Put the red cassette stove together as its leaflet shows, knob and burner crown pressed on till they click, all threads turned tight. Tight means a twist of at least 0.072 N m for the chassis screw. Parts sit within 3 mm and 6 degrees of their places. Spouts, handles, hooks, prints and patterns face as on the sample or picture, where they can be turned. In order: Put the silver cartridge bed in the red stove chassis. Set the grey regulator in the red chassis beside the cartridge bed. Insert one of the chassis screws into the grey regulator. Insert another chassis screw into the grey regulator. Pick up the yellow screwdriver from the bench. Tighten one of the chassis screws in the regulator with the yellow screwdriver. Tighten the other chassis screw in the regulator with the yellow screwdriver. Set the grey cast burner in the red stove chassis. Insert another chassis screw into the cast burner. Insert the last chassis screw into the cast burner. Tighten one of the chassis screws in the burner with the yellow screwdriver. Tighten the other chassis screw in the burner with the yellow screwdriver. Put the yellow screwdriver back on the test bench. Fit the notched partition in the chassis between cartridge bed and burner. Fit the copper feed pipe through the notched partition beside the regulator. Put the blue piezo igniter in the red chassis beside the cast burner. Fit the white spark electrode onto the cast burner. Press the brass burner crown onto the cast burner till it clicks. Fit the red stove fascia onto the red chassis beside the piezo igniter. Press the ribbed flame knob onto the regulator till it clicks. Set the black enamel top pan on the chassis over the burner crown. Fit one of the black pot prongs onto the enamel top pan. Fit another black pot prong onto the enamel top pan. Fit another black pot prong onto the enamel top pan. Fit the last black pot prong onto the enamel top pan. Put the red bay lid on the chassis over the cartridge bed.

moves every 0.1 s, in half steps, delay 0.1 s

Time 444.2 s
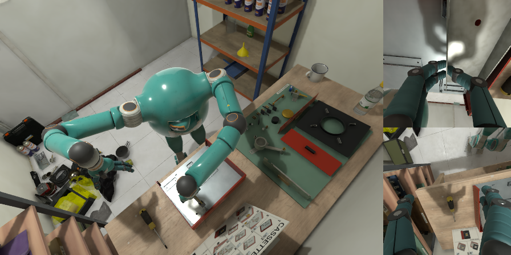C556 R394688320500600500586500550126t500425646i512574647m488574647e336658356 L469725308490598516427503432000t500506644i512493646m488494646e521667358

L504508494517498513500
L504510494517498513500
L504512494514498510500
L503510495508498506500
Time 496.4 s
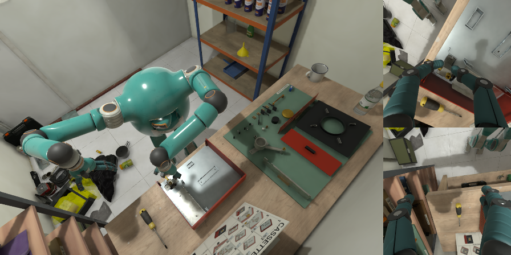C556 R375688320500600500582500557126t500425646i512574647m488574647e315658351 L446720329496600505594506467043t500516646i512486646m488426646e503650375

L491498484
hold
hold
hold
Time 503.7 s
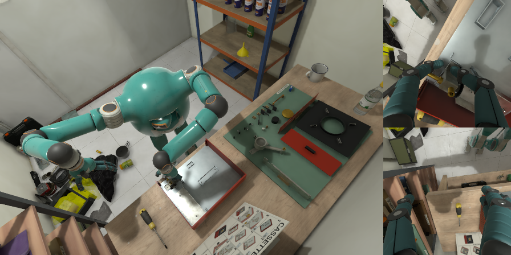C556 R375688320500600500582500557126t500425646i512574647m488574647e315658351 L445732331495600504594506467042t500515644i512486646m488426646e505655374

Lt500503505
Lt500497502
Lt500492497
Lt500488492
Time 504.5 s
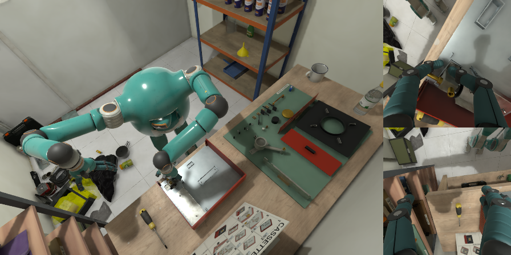C556 R375688320500600500582500557126t500425646i512574647m488574647e315658351 L445732331495600504594506467036t500508639i512486646m488426646e505655374

L500496500t500507507
L502492499t500505506
L501488497
L503486495
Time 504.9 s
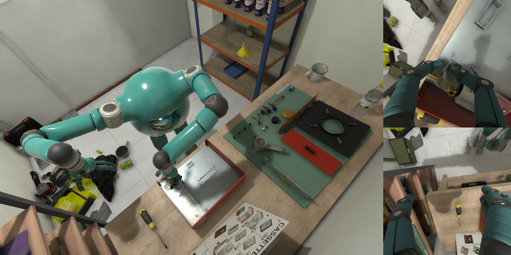C556 R375688320500600500582500557126t500425646i512574647m488574647e315658351 L446731331495600504594506467042t500515645i512486646m488426646e505654374

L504486492
L504486492
L506486492
L506488492
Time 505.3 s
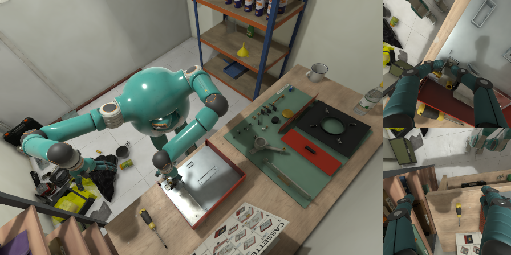C556 R375688320500600500582500557126t500425646i512574647m488574647e315658351 L446727330495600504594506467043t500515645i512486646m488426646e505653374

L505490490
L505492490
L504494492
hold
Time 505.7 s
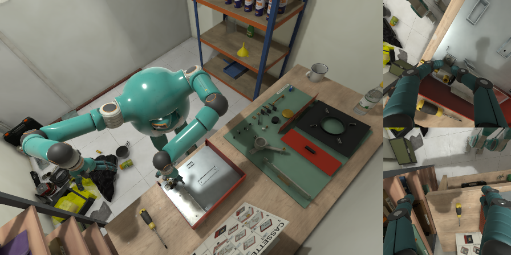C556 R375688320500600500582500557126t500425646i512574647m488574647e315658351 L448725328495600504594507467043t500515645i512486646m488426646e505653374

hold
hold
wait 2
L499504504496500499500
L498510507491500499500
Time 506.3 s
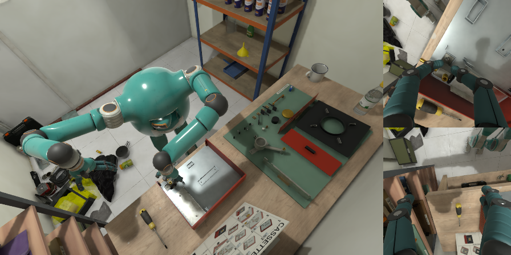C556 R375688320500600500582500557126t500425646i512574647m488574647e315658351 L448725327495600504594506467043t500515645i512486646m488426646e505653374

L498516507491500499500
L497520505493500498500
L499520503
L498520501
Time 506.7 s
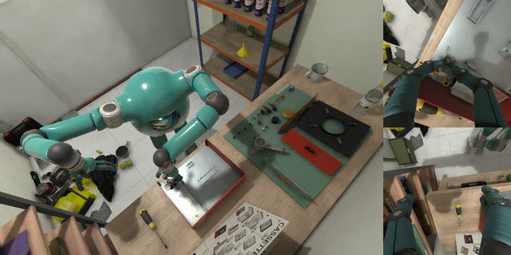C556 R375688320500600500582500557126t500425646i512574647m488574647e315658351 L447728328496600498594503467043t500515645i512486646m488426646e506652375

L500516500
L500512500
L500508500
L500506500
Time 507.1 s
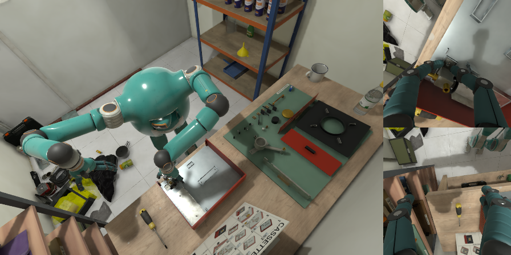C556 R375688320500600500582500557126t500425646i512574647m488574647e315658351 L447732329496600498594503467043t500515645i512486646m488426646e506654374

hold
L500502500
hold
hold
hold
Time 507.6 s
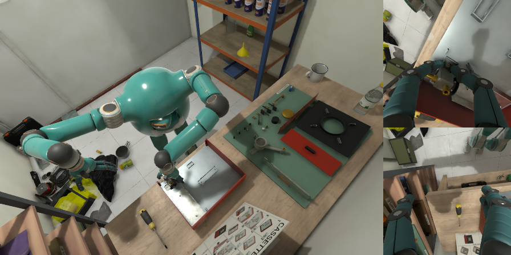C556 R375688320500600500582500557126t500425646i512574647m488574647e315658351 L447733329496600498594503467043t500515645i512486646m488426646e506654374

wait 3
L501498497
L503498497
L503500497
L503500497
L503500497
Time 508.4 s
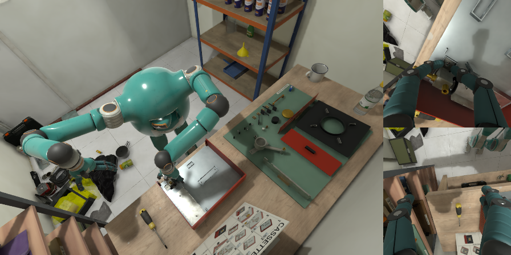C556 R375688320500600500582500557126t500425646i512574647m488574647e315658351 L447733328496600498594503467042t500515645i512486646m488426646e506654374

L503500497t500501501
L504500499
hold
hold
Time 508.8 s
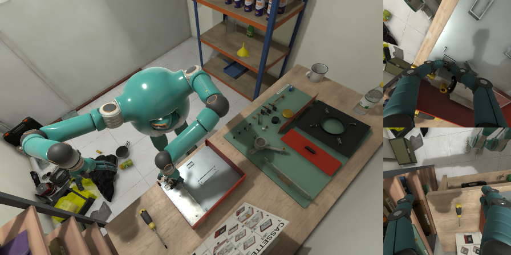C556 R375688320500600500582500557126t500425646i512574647m488574647e315658351 L448732327496600498594503467042t500515645i512486646m488426646e506654374

L502500499t500502500
Lt500503500
hold
Lt500503501
L503500501t500502501
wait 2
L501502502t500501500
L501504502
L502504499
L504504499
hold
L506502498
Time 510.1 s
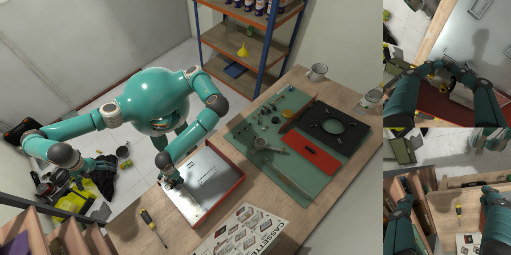C556 R375688320500600500582500557126t500425646i512574647m488574647e315658351 L448732327496600498594503466042t500515645i512486646m488426646e506655374

hold
hold
hold
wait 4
L503502501497500497500
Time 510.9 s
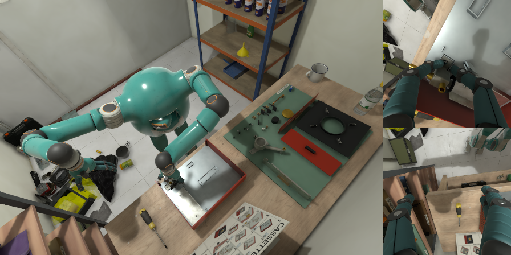C556 R375688320500600500582500557126t500425646i512574647m488574647e315658351 L448732327496600498594503466042t500515645i512486646m488426646e506655374

L501500502492500494500
L499500503489500493500
L499498503489500493500t500501500
L497496505487502492500e487476506
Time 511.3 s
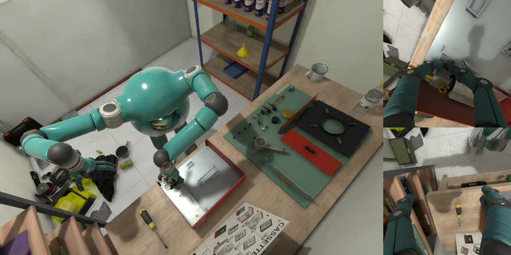C556 R375688320500600500582500557126t500425646i512574647m488574647e315658351 L448732327501600491594496466043t500516645i512486646m488426646e505652375

L497498503487502492500
L496498501489502491500
L498498501489500493500
L500498500
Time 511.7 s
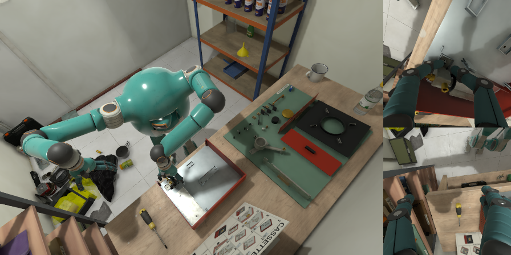C556 R375688320500600500582500557126t500425646i512574647m488574647e315658351 L448732327508598482593486466043t500516645i512486646m488426646e502648376

L504498499497500499500
L506500498
hold
hold
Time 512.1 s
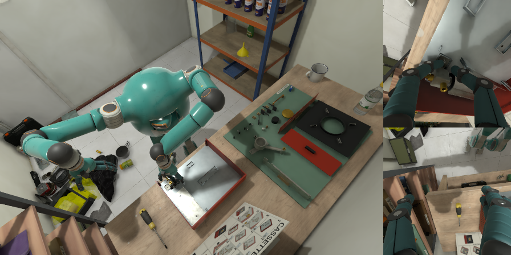C556 R375688320500600500582500557126t500425646i512574647m488574647e315658351 L449732327508598481593486466043t500516645i512485646m488426646e502647376

hold
hold
Li500501500
hold
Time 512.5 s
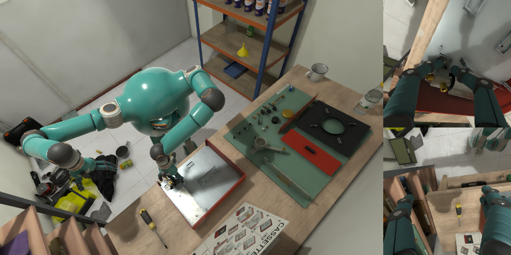C556 R375688320500600500582500557126t500425646i512574647m488574647e315658351 L449732327508598481593486466043t500516645i512485646m488426646e502647376

hold
hold
hold
hold
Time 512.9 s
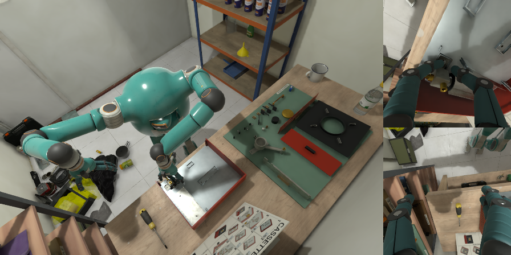C556 R375688320500600500582500557126t500425646i512574647m488574647e315658351 L449732327508598481593486466043t500516645i512486646m488426646e502647376

L502500499
Li500499500
L502500499i500498500
L504502499i500498500
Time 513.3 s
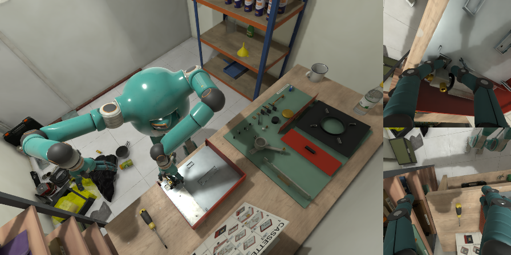C556 R375688320500600500582500557126t500425646i512574647m488574647e315658351 L449732327508598481593486466043t500516645i512486646m488426646e502647376

hold
Li500501500
Li500501500
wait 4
L499500503
L497496503
L497490505
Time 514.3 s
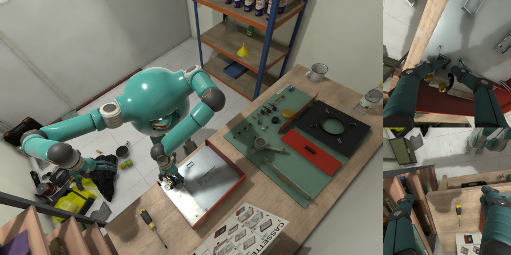C556 R375688320500600500582500557126t500425646i512574647m488574647e315658351 L449732327508598481593486466043t500516645i512485646m488426646e502647376

L497484505503500501500
L499478503513498506500
L498472501523498512500
L500474500525498513500
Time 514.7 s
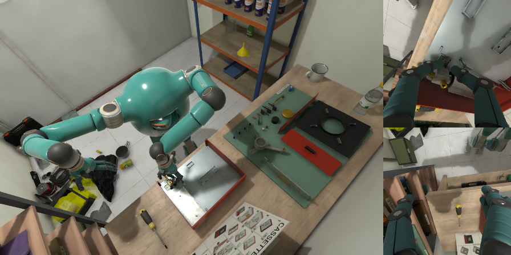C556 R375688320500600500582500557126t500425646i512574647m488574647e315658351 L449728328505599487594491466043t500516645i512485646m488426646e504648377

L500478500521498512500
L500488500513498506500
hold
L500500500
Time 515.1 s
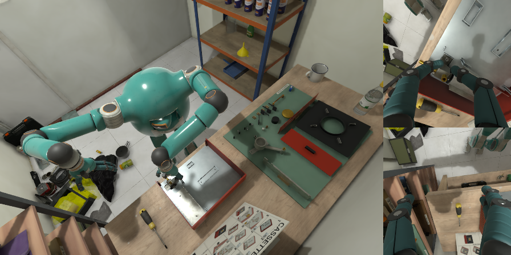C556 R375688320500600500582500557126t500425646i512574647m488574647e315658351 L449724329499600500594501467043t500516645i512485646m488426646e505650376

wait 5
L502500499
hold
hold
hold
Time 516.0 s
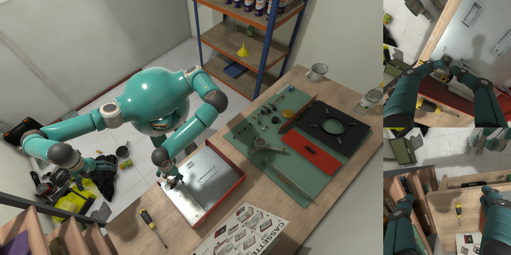C556 R375688320500600500582500557126t500425646i512574647m488574647e315658351 L449724329499600500594501467043t500516645i512485646m488426646e505650376

L503488501
L509476508500502500500
L526468521500508500500
L547468533500514500500
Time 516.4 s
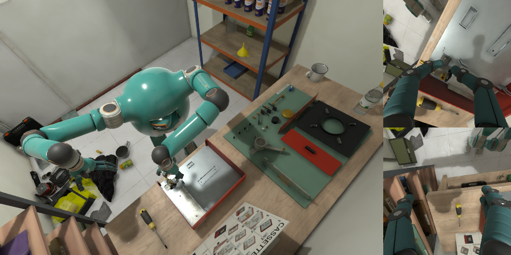C556 R375688320500600500582500557126t500425646i512574647m488574647e315658351 L451720331499600500593501464043t500516645i512485646m488426646e508647378

L568474547500520500500
L580484558502524499500e579480554
L586490563502524499500
L586492563502524499500
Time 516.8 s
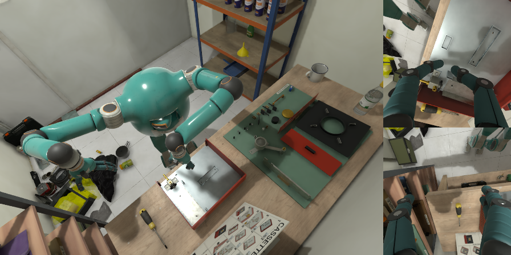C556 R375688320500600500582500557126t500425646i512574647m488574647e315658351 L466716341499600500587501451043t500516645i512485646m488426646e520644386

L587494562502524499500
L587494562503526501500
L586494563502526499500
L586496563502524499500e561508583
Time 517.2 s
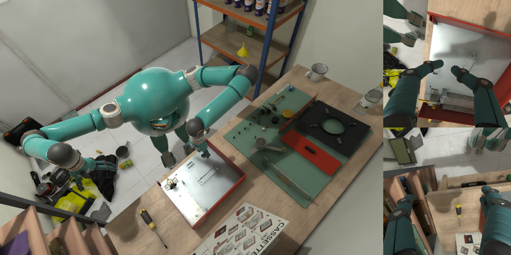C556 R375688320500600500582500557126t500425646i512574647m488574647e315658351 L487714356499600501575501434043t500516645i512485646m488426646e542645406

L585498561502524499500e554508588
L585498561500524500500
L586500563500526500500
L586500563502526499500
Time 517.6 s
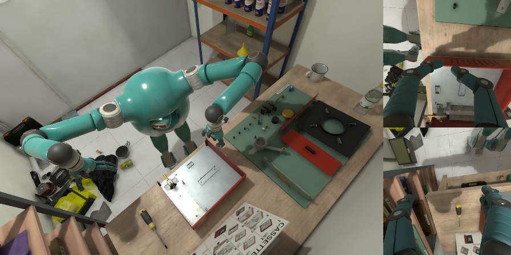C556 R375688320500600500582500557126t500425646i512574647m488574647e315658351 L506714370499600501561501421043t500516645i512485646m488426646e554649428

L586502563502524499500
L585502561502524499500
L586504563502526499500
L586506563499526498500
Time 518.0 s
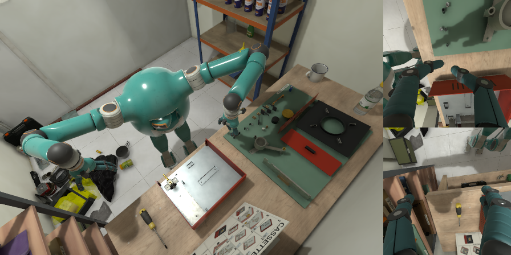C556 R375688320500600500582500557126t500425646i512574647m488574647e315658351 L525714384499600502545502411043t500516645i512485646m488426646e559655450

L585508561499524498500
L585508561502524499500
L582512559502524499500
L574520554500524500500
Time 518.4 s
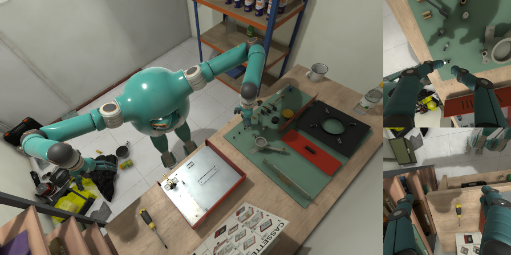C556 R375688320500600500582500557126t500425646i512574647m488574647e315658351 L544716398500600502528502404043t500516645i512485646m488426646e557661470

L557534540499518498500
L538548527499512498500e492516528
L520546515
L505534503500502500500
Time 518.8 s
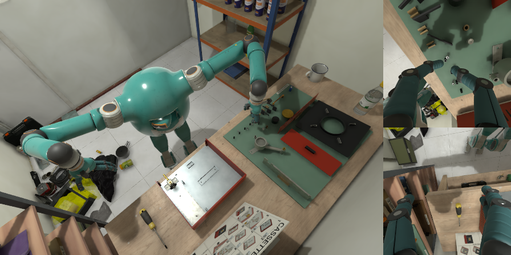C556 R375688320500600500582500557126t500425646i512574647m488574647e315658351 L553725404500600501518501402043t500516645i512485646m488426646e555664478

L500520500
hold
hold
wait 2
L499508498
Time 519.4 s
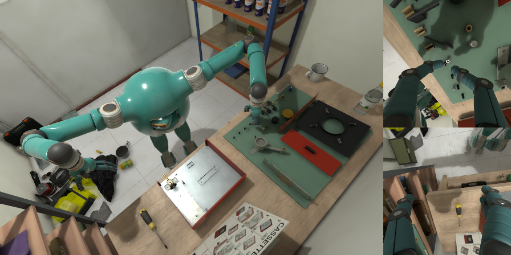C556 R375688320500600500582500557126t500425646i512574647m488574647e315658351 L553728404500600502518501402043t500516645i512485646m488426646e555664478

L497520499
L497528499
L500530500
L500528500
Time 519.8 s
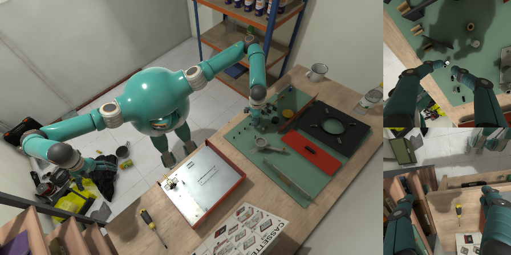C556 R375688320500600500582500557126t500425646i512574647m488574647e315658351 L553731404500600501518501402043t500516645i512485646m488426646e555663477

L500522500
L500514500
L500508500
hold
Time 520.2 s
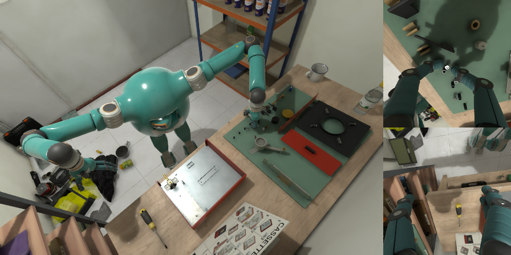C556 R375688320500600500582500557126t500425646i512574647m488574647e315658351 L553736404501600501518501402042t500515645i512485646m488426646e555663476

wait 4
L499502503
L499498503
L500494500
L499492498
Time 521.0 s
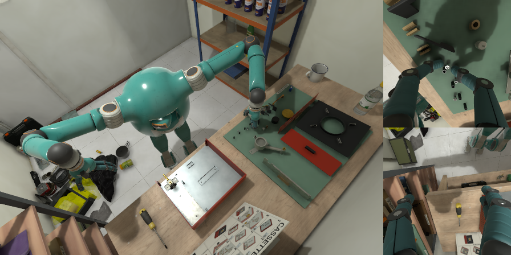C556 R375688320500600500582500557126t500425646i512574647m488574647e315658351 L553736404500600501518501402043t500516645i512485646m488426646e555663477

hold
L500498500t500499500
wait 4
L501500502
hold
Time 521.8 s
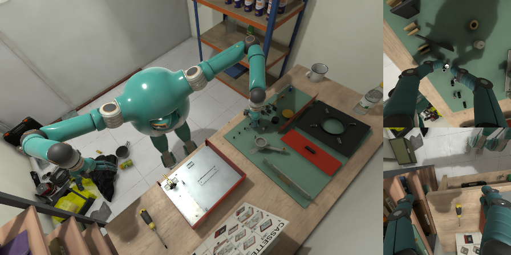C556 R375688320500600500582500557126t500425646i512574647m488574647e315658351 L553735404500600501518501402042t500515645i512485646m488426646e555663477

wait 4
Lt500498500i500501500
hold
hold
Lt500498500i500501500
Li500501500
Li500501500
Lt500498500i500501500
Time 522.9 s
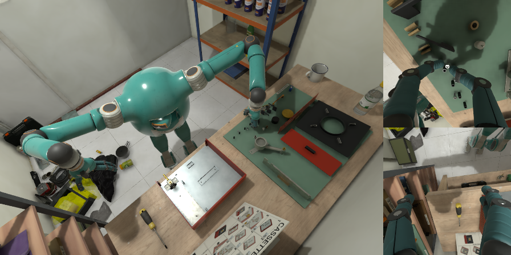C556 R375688320500600500582500557126t500425646i512574647m488574647e315658351 L553735404500600501518501402039t500512645i512487646m488426646e555663477

Li500501500
Li500501500
Lt500498500i500501500
Li500501500
